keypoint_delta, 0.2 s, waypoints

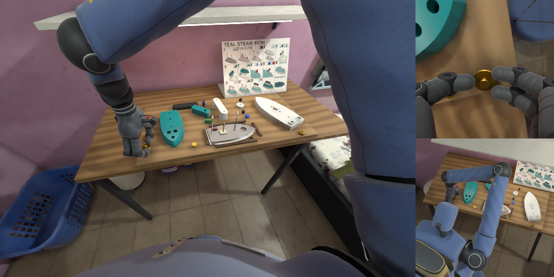R -244 432 339, 0 100 0, -12 0 -99, 23, tips 0 -25 159, 15 19 160, -15 21 160. Base. Head 3 48. Camera 478, 0 75 67, 100 0 0

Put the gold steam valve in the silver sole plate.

R499486500499501485503501515t500505498i500496499m500496499 B500500500 E500500
